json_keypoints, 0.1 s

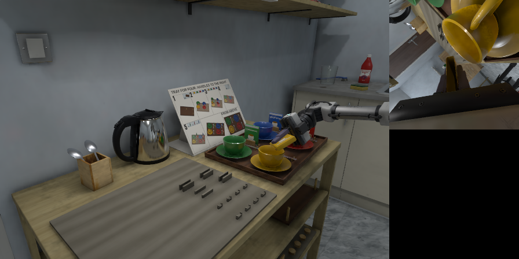R 679 -107 119, -8 92 -37, -42 -37 -83, 16. Base. Camera 114 521 461, 83 -45 -34, -48 -88 -1
{"arm": {"points": [689.1, -217.7, 164.0, 686.9, -100.0, 134.4, 671.7, -113.4, 104.4]}, "base": [0.0, 0.0, 0.000]}

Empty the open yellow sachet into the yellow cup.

{"arm": {"points": [692.6, -217.0, 164.8, 693.0, -99.7, 134.3, 673.6, -111.4, 108.5]}, "base": [0.1, -0.2, 0.000]}
